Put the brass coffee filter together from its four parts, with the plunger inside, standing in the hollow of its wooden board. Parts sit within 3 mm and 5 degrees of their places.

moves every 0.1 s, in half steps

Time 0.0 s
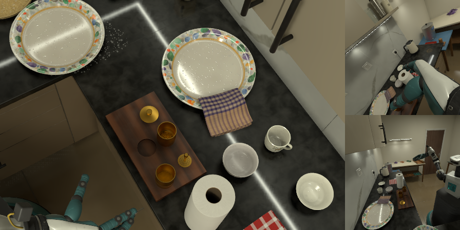C565 R481735316549537579582514444096t515488623i521606624m504606625r487607622l472604602e412756231

R497496504
R498494502
R496484499e507496495
R496472499e506482493
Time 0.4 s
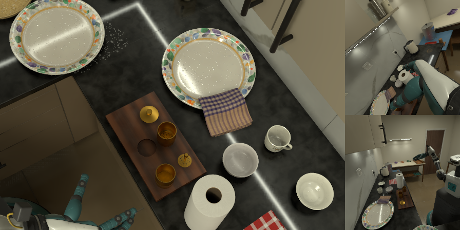C565 R480733316549536579582514444096t515488623i521606624m504606625r487607622l472604602e411755231

R494460499500500498500e504466493
R496454501e502456492
R498446502e497448495
R497444504e495446497
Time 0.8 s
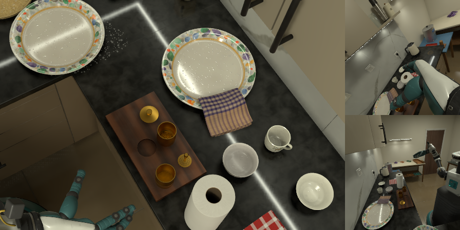C565 R480723315549536579582513444096t515488623i521606624m504606625r487607622l472604602e409745230

R497450504e499450496
R499452504e503452495
R501454504e505454495
R499456504e505456495
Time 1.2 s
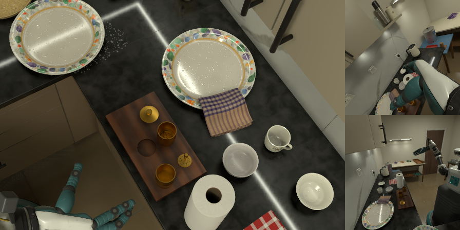C565 R480713315549536579582513444096t515488623i521606624m504606625r487607622l472604602e408733229

R499458504e505456495
R499454504e503454495
R501452506e503452496
R501452506e503454496
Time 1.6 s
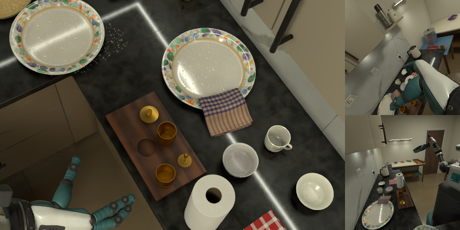C565 R480704315549536580582513444096t515488623i521606624m504606625r487607622l472604602e407722229

R501456504e505458495
R499458504e505460495
R499458506e505458497
R501456506e505458497
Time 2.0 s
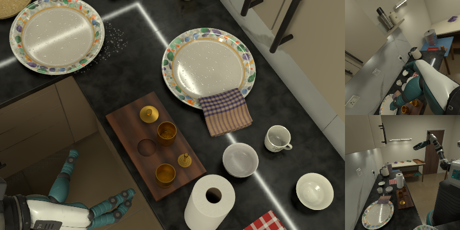C565 R480696315549536579582513444096t515488623i521606624m504606625r487607622l472604602e406712228

R501458506e507460495
R501460506e509462496
R501460506e509460496
R501456504500500502500e507458497
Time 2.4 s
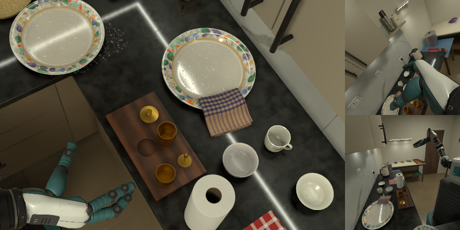C565 R480687316549536579582513444096t515488623i521606624m504606625r487607622l472604602e406703228

R501458504e509460496
R501468506e516468493
R501480506e516482493
R501490506e511494494
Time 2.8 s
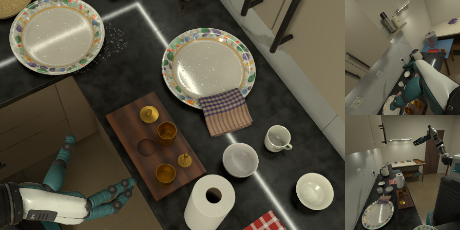C565 R480682316549536579581514444096t515488623i521606624m504606625r487607622l472604602e407694228

hold
hold
R499494504
hold
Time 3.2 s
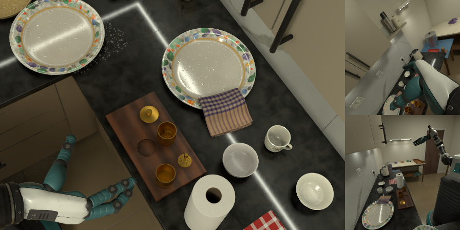C565 R480682316549536579582514444096t515488623i521606624m504606625r487607622l472604602e407694228

B500500501
B500500510
B500500526
B500500544
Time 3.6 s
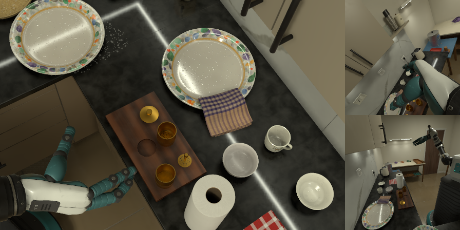C565 R480682322545536582584514448096t515488623i521606624m504606625r487607622l472604602e410694230

B500500555
B500500556
B500500549
B500500533
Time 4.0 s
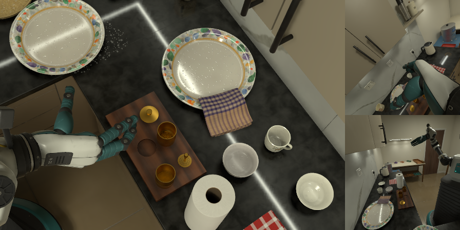C565 R479682342532536587591514461096t515488623i521606624m504606625r487607622l472604602e423694240

B500500514
hold
hold
hold
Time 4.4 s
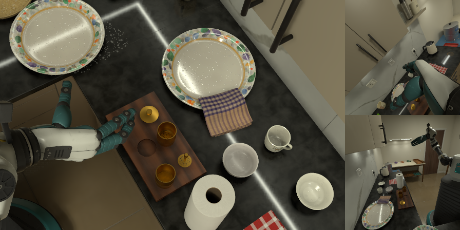C565 R478682343531536588592514462096t515488623i521606624m504606625r487607622l472604602e425694241

hold
hold
hold
hold
hold
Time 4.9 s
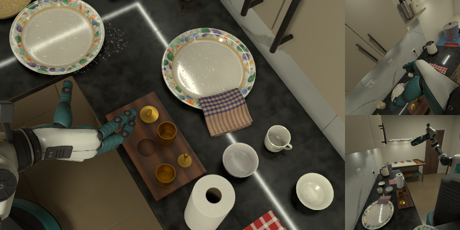C565 R479682343531536588591514462096t515488623i521606624m504606625r487607622l472604602e425694241

E500504
E498523
E495554
R499498506 E492587
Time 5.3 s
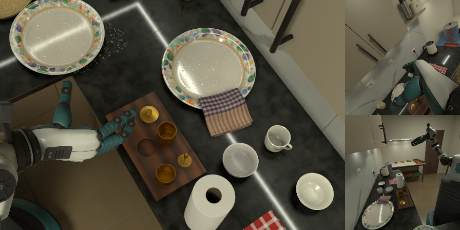C565 R478682343531536588591514462096t515488623i521606624m504606625r487607622l472604602e425694241

E491609
E491613
E492597
E494564
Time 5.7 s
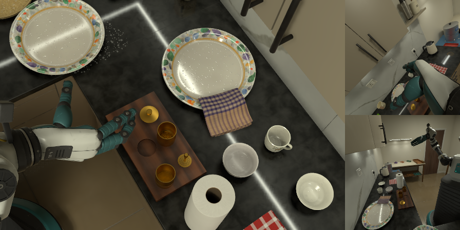C565 R479682343531536588591514462096t515488623i521606624m504606625r487607622l472604602e425694241

hold
hold
hold
hold
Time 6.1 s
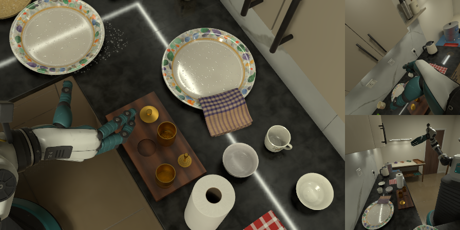C565 R478682343531536588591514462096t515488623i521606624m504606625r487607622l472604602e425694241

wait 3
Ri499500500m500495500r500499500
Ri497500500m500471496r500482501l500495503
Ri495500500m501446477r501452490l503467506
Ri495500500m502446460r502437461l507440489
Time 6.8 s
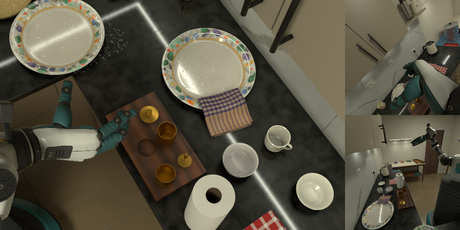C565 R478682343531536588591514462088t515488623i518606624m504577621r488587622l472596607e425694241

Rm502467454r502454449l507441461
Rm501488470r502480458l502468454
Rm500499488r501497482l501493468
Rm500499496l501501491
